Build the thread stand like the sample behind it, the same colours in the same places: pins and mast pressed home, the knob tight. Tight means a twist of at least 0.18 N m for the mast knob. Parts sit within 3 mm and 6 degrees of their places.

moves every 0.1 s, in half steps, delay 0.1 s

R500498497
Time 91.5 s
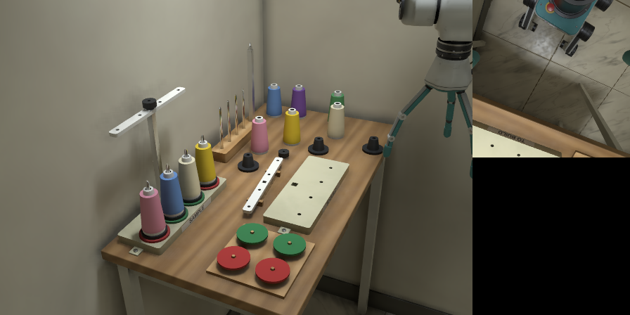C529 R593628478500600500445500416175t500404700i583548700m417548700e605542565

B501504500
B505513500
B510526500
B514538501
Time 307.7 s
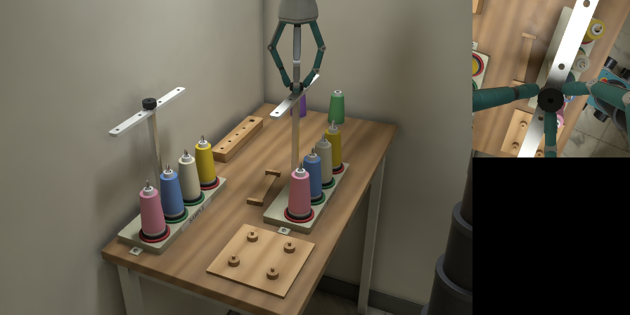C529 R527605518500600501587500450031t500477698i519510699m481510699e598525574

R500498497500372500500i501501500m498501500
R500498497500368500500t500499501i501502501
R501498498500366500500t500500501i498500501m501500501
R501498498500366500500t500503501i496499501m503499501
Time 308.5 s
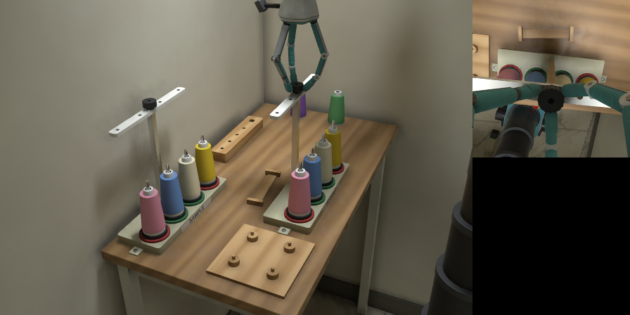C529 R526605518500600500573500568026t500480700i516510700m483510700e599526574

R501498496500492500500t500510496i487491494m513493495
Rt500518493i475485489m523488490
Rt500520493i474484489m524487490
hold
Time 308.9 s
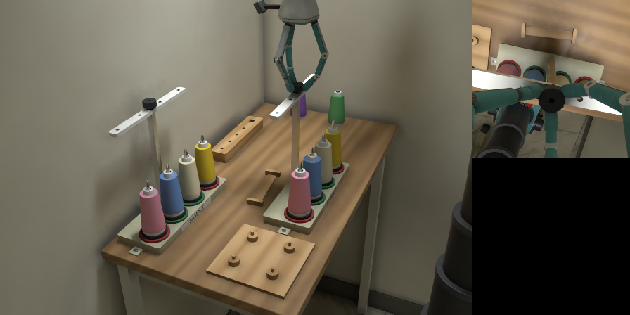C529 R527605518500600500571500571023t500482698i516510699m485508699e599526574

R501496498500508500500t500518494
R501496498500546500500i474485489
R500496497500592500500
R500496497500628500500
R500496497500646500500e504492501
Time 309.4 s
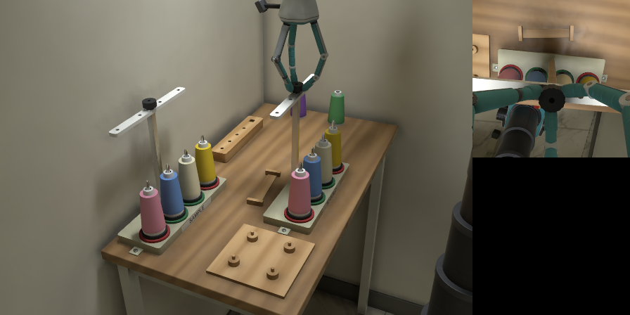C529 R527605518500600500588500548023t500482698i516510699m485508699e598526574

R500496497500650500500
R500496497500652500500
R500496497501654498500
R501496498501654498500i474484489m523489491e500496500
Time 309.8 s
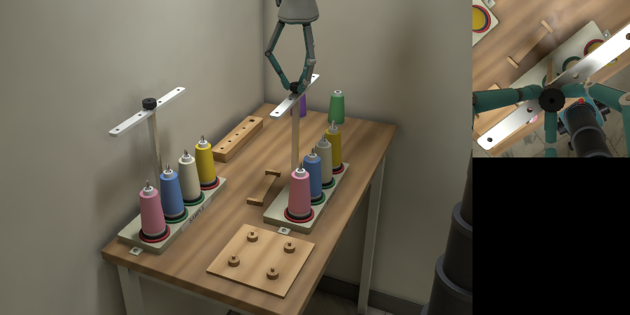C529 R526605518500600500595500470023t500482698i516510699m485508699e598525574

R502496497501654498500
R502496497500654500500e503494500
R502498497500654500500
R502496497500654500500e503494500
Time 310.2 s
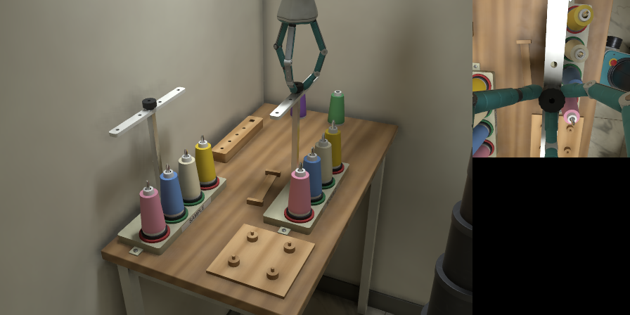C529 R526605518501600500551500414023t500482699i516509699m485509699e598524574

R501496496500654500500
R501496496500654500500e501492498
R501498496500654500500
R501496496500654500500i473487489
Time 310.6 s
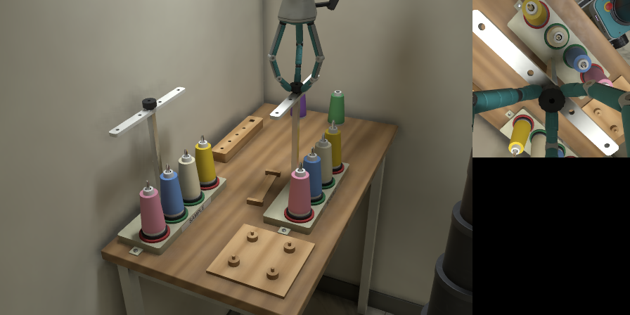C529 R526605518500600500460500408023t500482698i516507699m486510699e598523574

R500496497500654500500e503494500
R500496497500654500500i472489489m522486490
R500496497500654500500m523485490e503490500
R500496497500654500500t500519493i471488488m523484489
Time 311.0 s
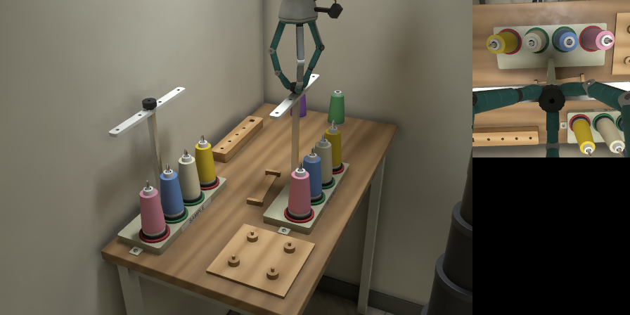C529 R527605518500600500409500459023t500482698i516508699m486510699e598523574

R500496497500654500500e503492500
R500498497500654500500
R500496497500654500500e507488501
R500496497500654500500i470488488m524484489
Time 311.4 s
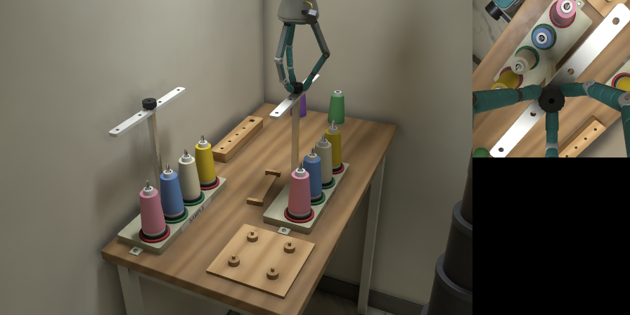C529 R527606518500600499413500549022t500482698i516508699m485510699e598521573

R500496497500654500500t501520493i469488487m526483488
R500496497500654500500t500517495i475490490m521486491
R500496497500654500500t500506498i492496497m507495497e504492501
R500496497500646500500t500499500i501500500m500501500
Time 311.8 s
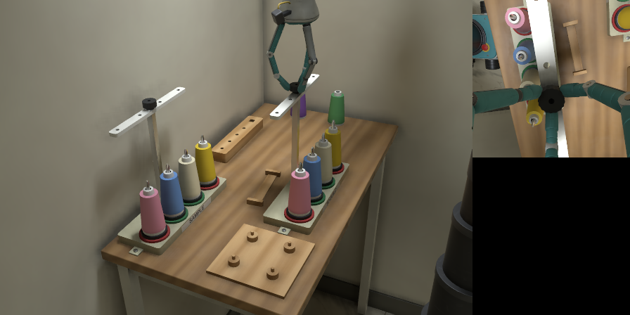C529 R526606518500600500468500595022t500482698i516508699m485509699e598520573

R500496497500608500500t500499500i501500500m499501500
R500498497t500498500i501501500m499500500
Rt500498500i502502500m498500500
Rt500497500i503503500m497500500
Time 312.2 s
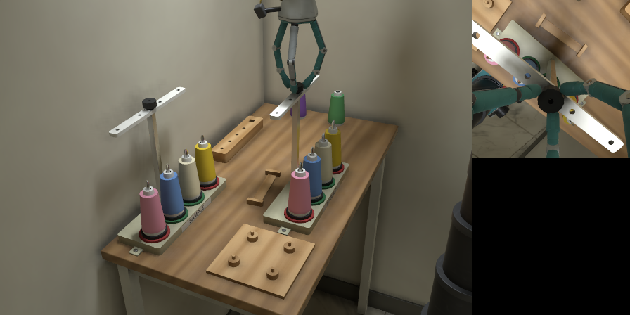C529 R526605518499600500532501595027t500480699i518508700m483512699e598519573

Rt500498500
Ri502502500m497501500
R501498496500494500500t500499501
R501498496500454500500t500498501i501501500
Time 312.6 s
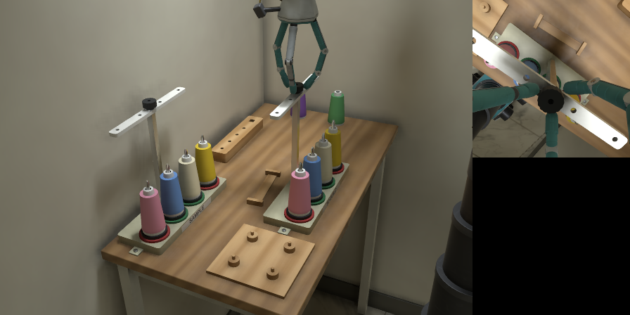C529 R526605518499600500535501594034t500477699i521511700m480512699e598519573

R501498496500410500500m499500500e508502503
R500498497502374501500
R500498497502356501500
R500498497502350501500
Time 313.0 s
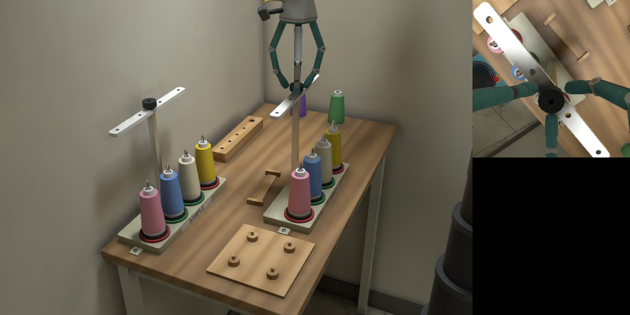C529 R526605518499600500489500599036t500476700i522512700m479513700e599520573

R500498497500348500500e505508504
R500498497500348500500
R501498498500348500500
R502498497500348500500e502508501
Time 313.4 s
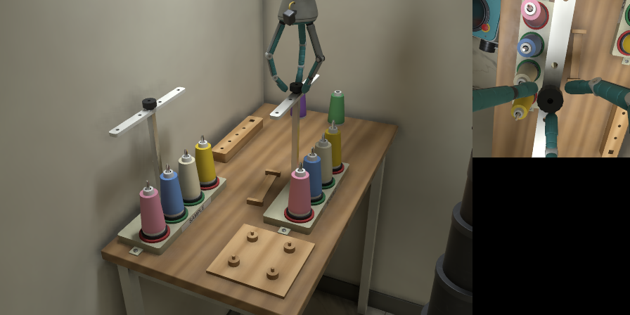C529 R526605518499600499426500567036t500476700i522512700m479513700e599521573

R502498497502348501500
R501498496502348501500
R501498496502348501500e502508501
R500498497500348500500
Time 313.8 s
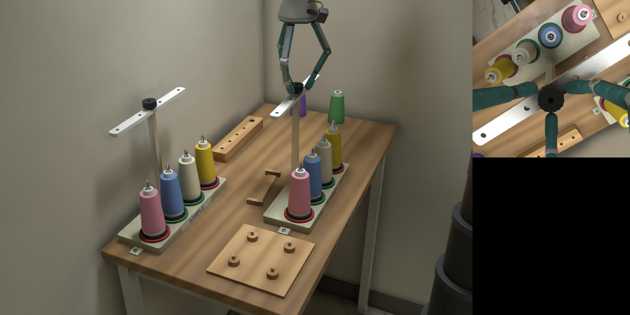C529 R526605518500600499402499481036t500476700i522512700m479513700e599522574

R500498497500348500500
R500498497500348500500e500506500
R501498496502348501500
R501498496502346501500
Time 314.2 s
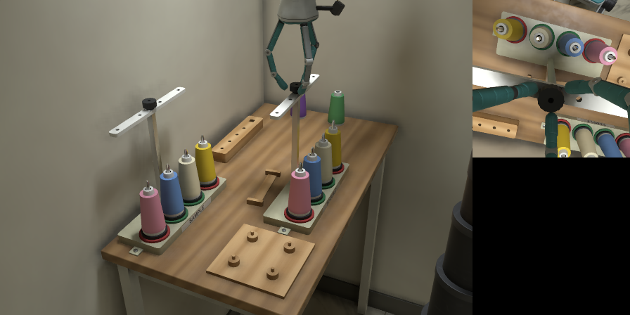C529 R526605518500600499439499421036t500476700i522512700m479513700e599523574

R501498496502346501500e500506500
R500498497502348501500
R500498497502348501500
R501498496502348501500e504502501
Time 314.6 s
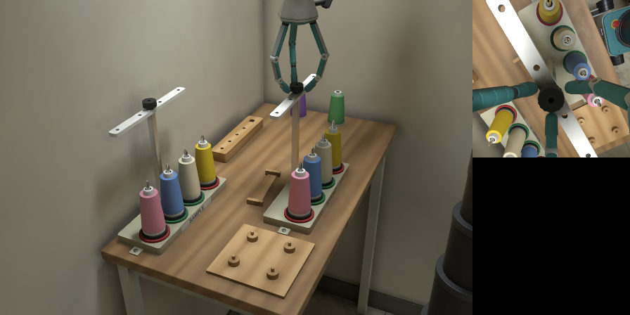C529 R526605518500600500528500404036t500476700i522512700m479513700e598524574

R501498496500348500500
R500496497500348500500
R500496497500348500500
R500498497502348501500e503506502
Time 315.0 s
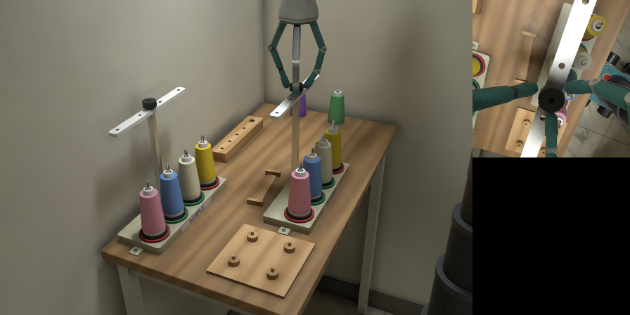C529 R526605518500600500589500455036t500476700i522512700m479513700e598525574

R502500497502348501500t500503500i497499500m502498500
R502498497502346501500t500505500i495498500m504497500
R501500496502354501500t500505500m504497500
R500498497500394500500t500505500i495497500m504498500
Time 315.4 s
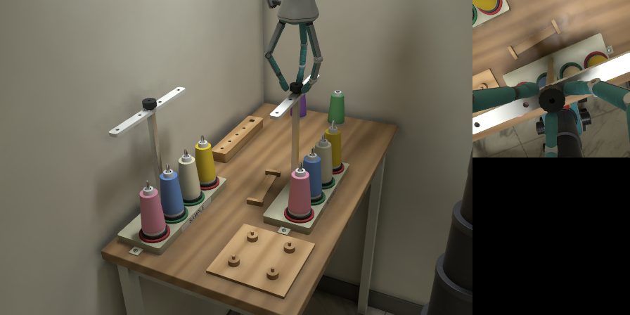C529 R526605518500600500597500526031t500479700i519511700m480511700e598526574

R500498497500438500500t500505500i500499500m505498500
Rt500501500m501500500
Rt500510496i487493495m514493495
Rt500518493i476487490m524487490
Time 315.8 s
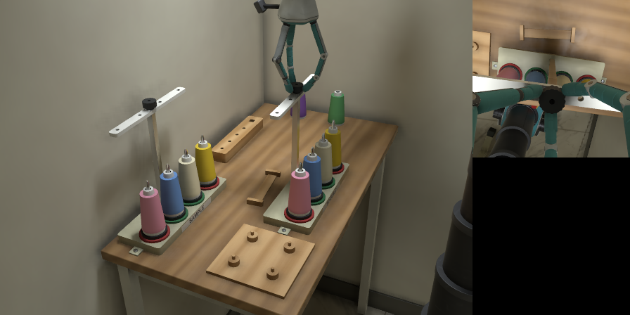C529 R526605518499600500574500567026t500482700i518510700m482510700e598527574

Rt500517494i479488492m522488491
R502496497500508500500t500518493i477487490m525486489
R502496497500546500500i477487491
R502496497500592500500
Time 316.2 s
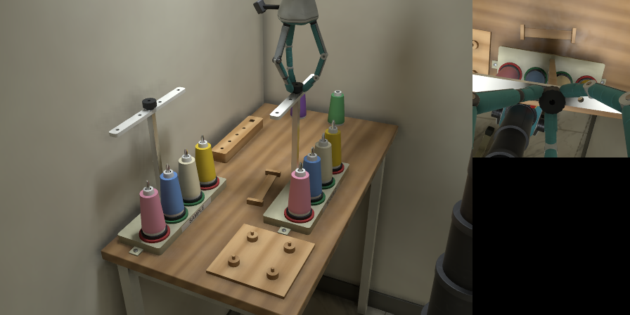C529 R526606518500600500576501566022t500484699i516508699m484509699e598527574

R501496498500628500500t500520493i472487489m528483488e504496501
R500496497500644500500m527483488
R501496496500650500500t500523491i468487486m530481485
R501496496500652500500
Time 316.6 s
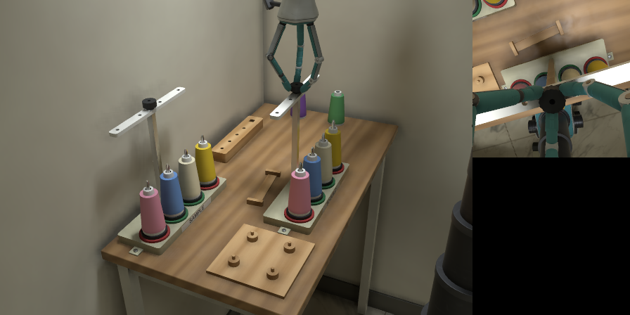C529 R526606518499600500599501516022t500484698i516507699m485510699e599527574

R501496496500654500500m529480486e500498500
R501496496500654500500
R501496496500654500500t500524491i466487485m531479484e503492500
R501496496500654500500t500525490i465486484m533478483
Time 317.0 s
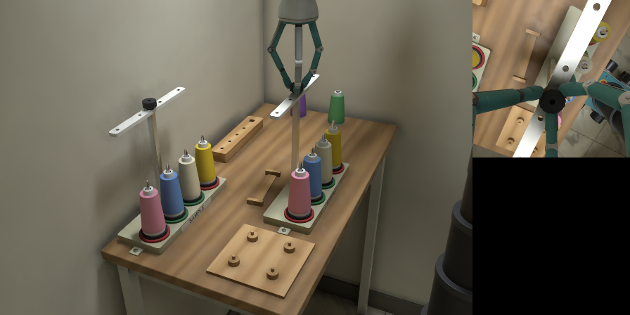C529 R526606518500600500578500438022t500484698i516507699m484509699e598526574

R501496496500654500500
R499496494498654499500
R499496494500654500500e503494502
R499496494500654500500
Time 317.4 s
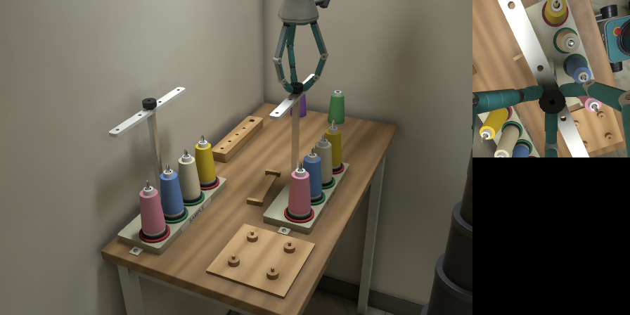C529 R527606518500600500507500400021t500484698i516508699m484509699e598526574

R499496494500654500500i465487485
R499496494500654500500e504496501
R498496496500654500500
R496496495500654500500
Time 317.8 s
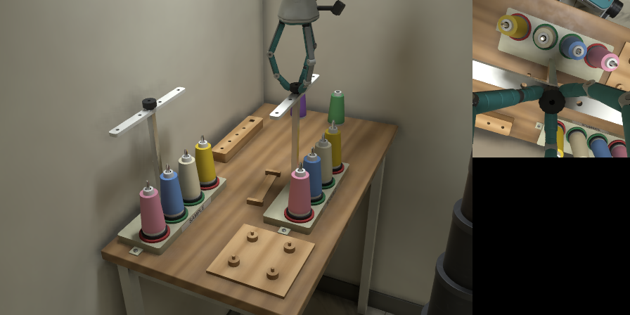C529 R527606518500600500430500428021t500484698i515508699m484509699e598525574

R496496495500654500500e506496502
R497496498499654502500
R497496498500654500500
R497496498500654500500e506494502
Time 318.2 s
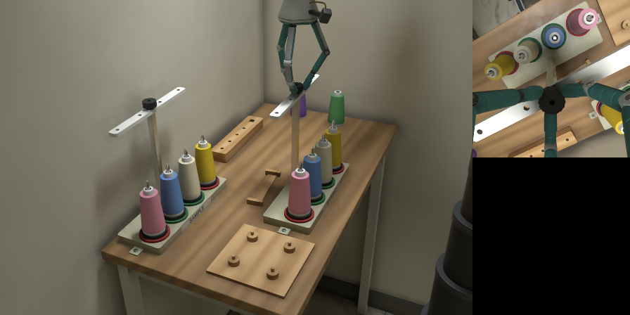C529 R527606518500600500400500503021t500484698i515508699m483508699e598525574

R497496498500654500500
R498496499500654500500
R498496499500654500500e510492503
R500496500500654500500t500519494i474490490m526484489
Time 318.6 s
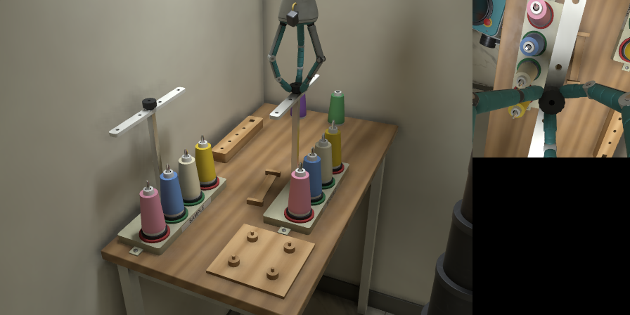C529 R526606518500600499444500583021t500484698i515509699m483508699e598524574

R500496500500654500500t500506498i491496497m509494497
R501496498500646500500t500499500i501500500m499500500
R501496498500608500500t500499500i501501500m499501500
R502496497500564500500t500499500i501501500m499501500
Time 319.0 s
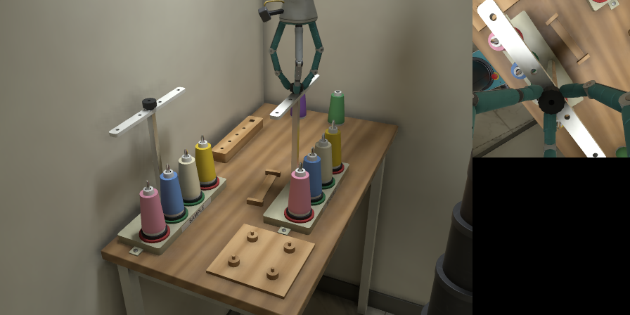C529 R526606518499600500522501598025t500482699i517508699m482509699e599523574

Rt500499500i501502500m498501500
Rt500497500i502503500m497501500
hold
Ri502502500
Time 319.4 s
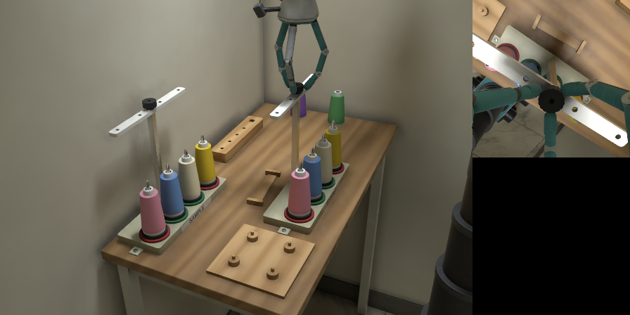C529 R526605518499600500540501592030t500480699i518511699m480510700e599523574

R500500497500492500500t500498500i502501500m500501500
R500500497500452500500t500497500
R500498497502408501500m500501500
R500498497502372501500t500499501
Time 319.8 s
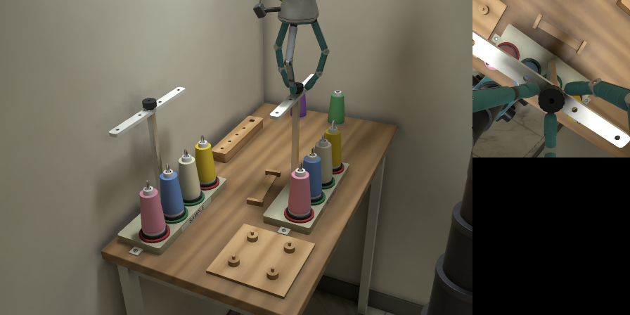C529 R526606518499600499534501594035t500477699i521512699m479512700e599523574

R501498496502356501500e502506501
R501498496502350501500
R500498497502348501500
R500498497500346500500t500499500
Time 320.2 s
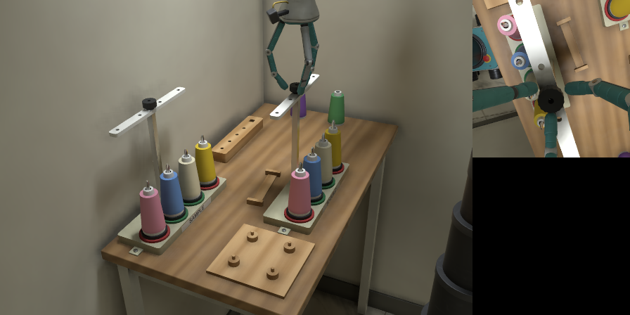C529 R526606518499600500463500593036t500476700i521512699m478512700e599524574

R500498497501346498500e502502501
R500498497501346498500
R501498496502346501500
R501498496502346501500
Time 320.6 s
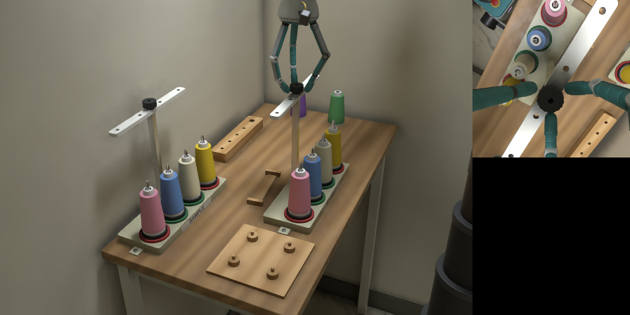C529 R526606518500600499406500535037t500475700i521512699m478512700e599525574

R500498497502346501500e508502503
R500498497500346500500
R500498497500346500500
R500496497500346500500
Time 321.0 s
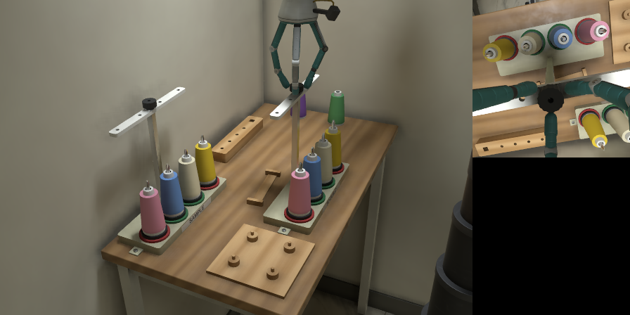C529 R526606518499600499411499454037t500475700i521512699m478512700e599526574

R500498497502346501500e503506502
R501498496502348501500
R501498496502348501500
R501500496502346501500
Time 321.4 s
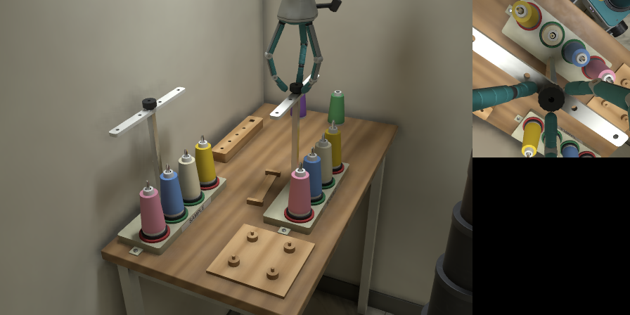C529 R526606518500600499485499401037t500475700i521512699m478512700e598527574

R501498498502346501500e506504502
R501498498502346501500
R500498497502346501500
R501496496502346501500e504500501
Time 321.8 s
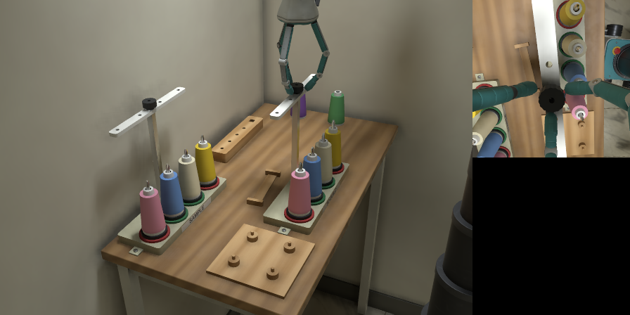C529 R526606518500600500555500416037t500475700i521512699m478512700e599528574

R501498496502346501500
R501498496502346501500
R500498497502346501500t500504500i498499500m503499500e503504502
R500498497501346498500t500506500i496498500m505498500
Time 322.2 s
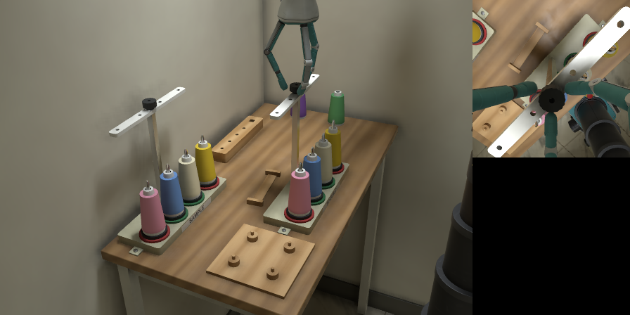C529 R526606518499600500600501495036t500475700i521512699m478512700e599528574

R500498497501354498500t500506500
R501500496500394500500t500506500i496498500m505497500
R500498497500438500500t500506500i501500500m505497500
R501498498t500505498i495497498m506497498
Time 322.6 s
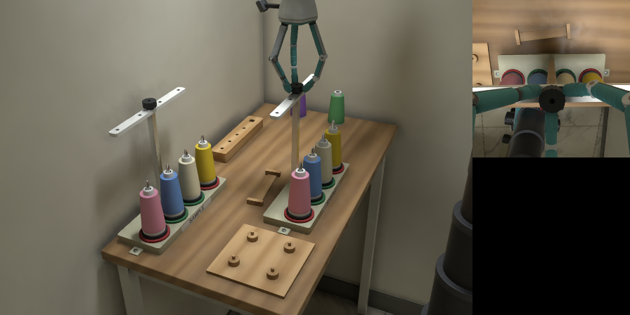C529 R526606518500600500578500562026t500482700i517511699m483510700e598529574

Rt500515494i482489493m520490492
Rt500523490i472483488m530484486
Rt500521492i476486490m527486488
R502496497502508501500t500518493i478488491m526486489
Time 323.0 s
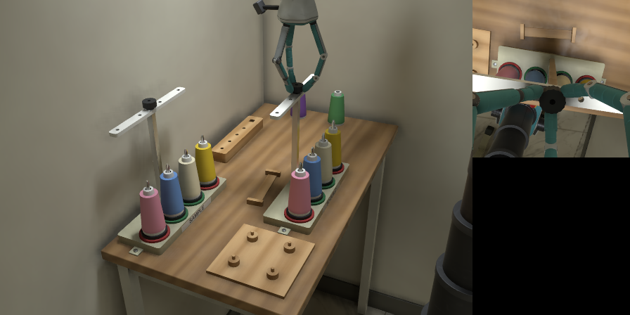C529 R526606518500600500574500567022t500484699i516509698m484509700e598529574

R502496497502546501500t500521492i475487490m529484487
R501496498500592500500t500523491i471485488m532482485
R501496498500628500500t500526490i467485486m534480483
R501496498500646500500i466486485m533479483e503500502
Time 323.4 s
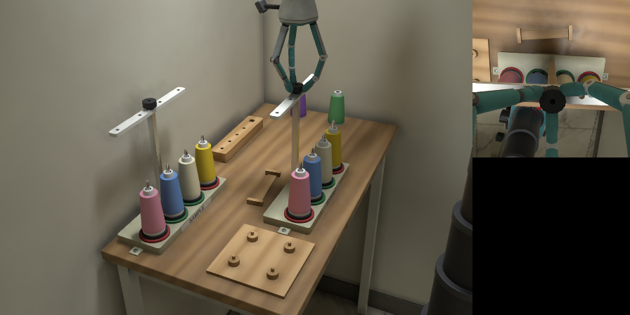C529 R526606518500600500590500544022t500484698i517507698m485510699e598529574

R501496498500650500500
R502496497500652500500
R501498496500654500500
R501498496500654500500t500518494i475492491m525483489
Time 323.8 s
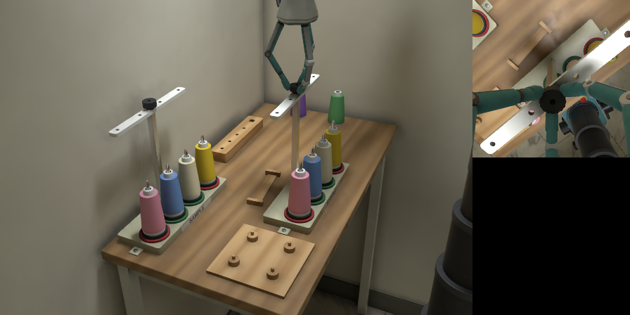C529 R526606518500600500594500465022t500484698i516508698m485510699e598530574

R501496496500654500500t500520493i473491490m527482487
R502496494500654500500t500518494i474492491m524483489
R501496496500654500500t500520492i472491489m527482487
R499498494500654500500t500523491i469489487m530480485
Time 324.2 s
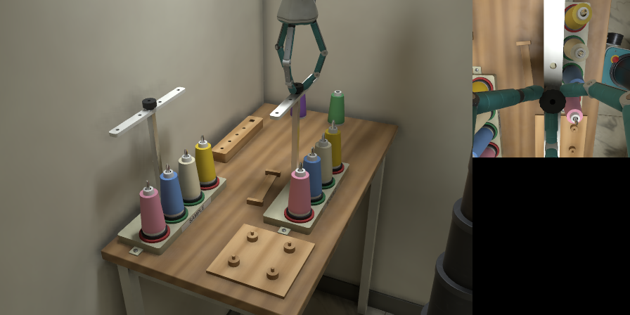C529 R526606518500600500546500411022t500484699i516508698m484509699e598531574

R499498494500654500500t500526490i466487485m534479482
R499496494500654500500
R498496493500654500500
R498496493500654500500t500525490m533479483
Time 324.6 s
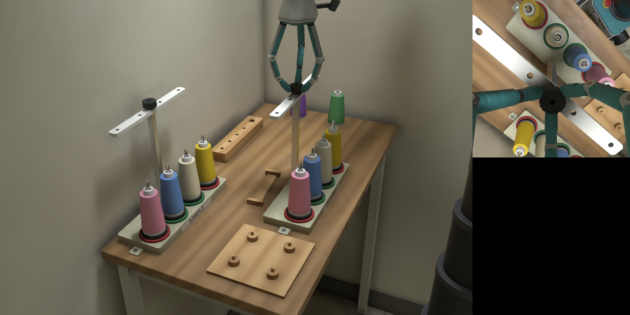C529 R527606518500600500465500406022t500484698i516509698m484509699e599532574

R496496495500654500500
R496496495500654500500
R496496495500654500500
R495496496500654500500
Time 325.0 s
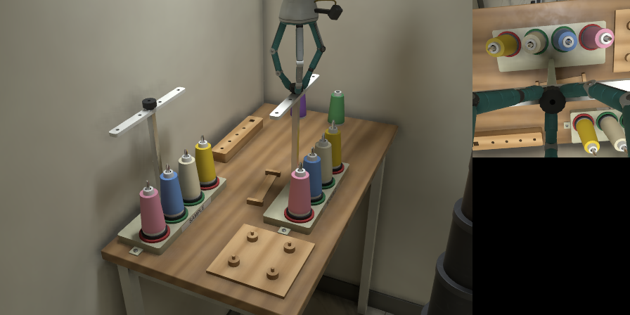C529 R527606518500600500404500473022t500484698i515508698m484509699e598534574

R497496498500654500500i466488485m534478482
R497496498500654500500
R497496498500654500500
R497496498500654500500
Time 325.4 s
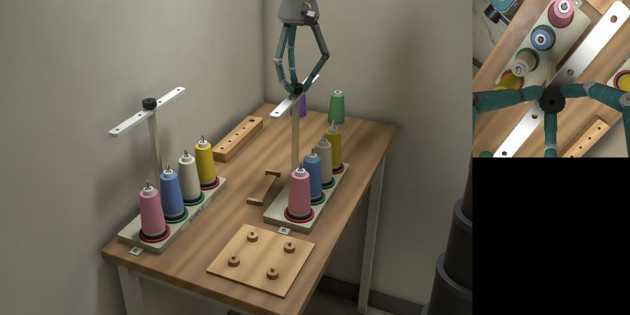C529 R527606518500600499410500544022t500484698i515509698m484508699e598535574

R498496499500654500500
R498496499500654500500t500519493i474491490m526484488
R498496499500654500500t500506498i491497497m509495497
R500496500500646500500t500499500i501500500m500501500
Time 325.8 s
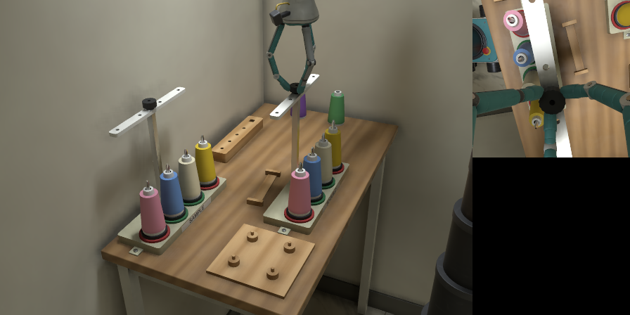C529 R526606518500600499472501596022t500484698i515509698m483508699e598537574

R501496498502608501500t500499500i501500500m499500500
R501498498t500499500i501501500m499500500
Rt500498500i501502500m498500500
R501498496500508500500t500496500i503503500m497501500
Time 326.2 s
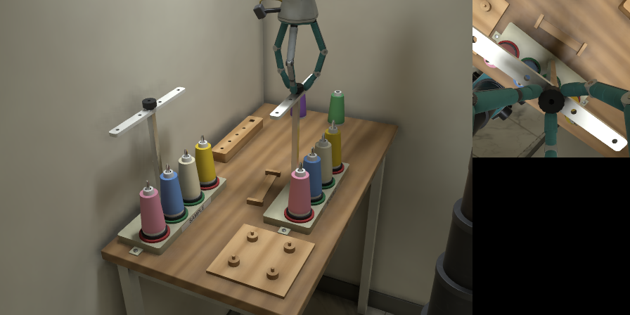C529 R526606518499600500536500593027t500481699i517509699m481510700e599538574

hold
Rt500497500i502501500m498501500
R500498497500492500500m499501500
R500498497500454500500t500498501i501500501m500501500
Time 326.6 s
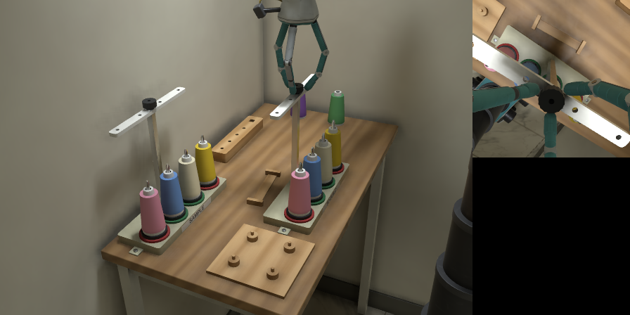C529 R526606518499600500539500592034t500477699i520512699m478511700e599538574

R500498497500410500500
R500498497500374500500
R501498498502356501500
R501498498502348501500e506492502
